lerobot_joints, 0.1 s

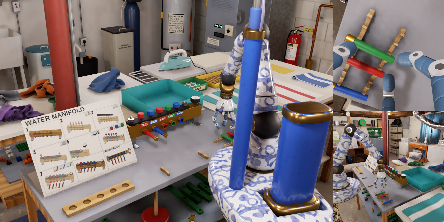R joints 1 21 0 124 1 36 -25, 430 -4 86, -1 1 -100, 92 40 0, 50, tips 0 -54 146, 20 12 147, -19 12 147. Torso joints 579. Base. Camera -983 645 856, 88 -23 -41, -24 -97 2
{"j1.pos": 0.6, "j2.pos": 20.9, "j3.pos": -0.4, "j4.pos": 123.8, "j5.pos": 0.9, "j6.pos": 35.6, "j7.pos": -25.3, "grip.pos": 35, "thumb_x.pos": 0.0, "thumb_y.pos": -54.2, "thumb_z.pos": 146.3, "index_x.pos": 19.5, "index_y.pos": 11.5, "index_z.pos": 146.9, "middle_x.pos": -19.3, "middle_y.pos": 11.6, "middle_z.pos": 146.7, "t1.pos": 579.1, "forward.pos": 0.0, "left.pos": 0.0, "turn_left.pos": 0.0}

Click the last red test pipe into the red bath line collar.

{"j1.pos": 6.1, "j2.pos": 22.1, "j3.pos": -1.4, "j4.pos": 124.1, "j5.pos": 0.7, "j6.pos": 34.2, "j7.pos": -31.6, "grip.pos": 36, "thumb_x.pos": 0.0, "thumb_y.pos": -54.2, "thumb_z.pos": 146.3, "index_x.pos": 19.6, "index_y.pos": 11.8, "index_z.pos": 146.8, "middle_x.pos": -19.5, "middle_y.pos": 11.5, "middle_z.pos": 146.7, "t1.pos": 579.1, "forward.pos": 0.0, "left.pos": 0.0, "turn_left.pos": 0.0}
